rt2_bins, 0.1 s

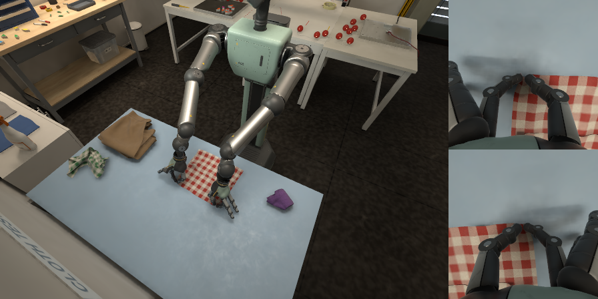R 785 -93 819, 36 -3 -93, -6 -100 1, 2, tips 0 -11 145, 23 102 129, 0 8 148, -23 100 132. L 798 160 818, 36 -3 -93, -6 -100 0, 2, tips 0 12 144, 23 -102 129, 0 -9 147, -23 -103 129. Base. Camera 1146 393 1824, -53 -29 -80, -48 87 0

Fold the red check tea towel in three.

0 128 129 128 128 128 128 255 128 129 128 128 128 128 128 128 128 128 128 128 128 127 128 128 128 128 255 128 127 128 128 128 128 128 129 128 128 128 128 128 128 128
